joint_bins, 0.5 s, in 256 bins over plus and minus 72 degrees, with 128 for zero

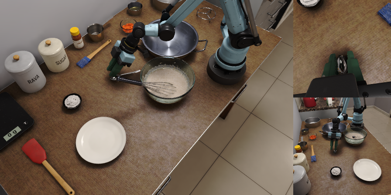R joints 5 30 144 17 58 -29, 489 13 49, 55 20 -81, 34 -94 0, 22. Camera 378 646 805, -3 -55 -84, -100 5 0

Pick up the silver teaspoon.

123 131 110 108 168 138 60
